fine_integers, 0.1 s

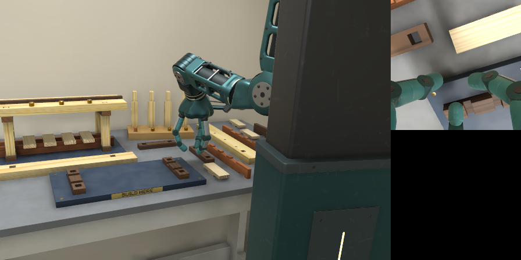R 374 114 68, -1 2 -100, -80 60 2, 35, tips 0 -26 152, 21 12 152, -23 14 152. Base. Camera -624 361 425, 93 -23 -28, -23 -97 5
37402,11443,6830,14095,-28017,-364,3538,0,-2605,15224,2149,1241,15234,-2347,1355,15218,0,0,0

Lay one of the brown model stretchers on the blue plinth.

40323,7164,7023,9658,-29808,-86,3101,0,-2405,15124,1849,1041,15134,-2047,1155,15118,1,0,1
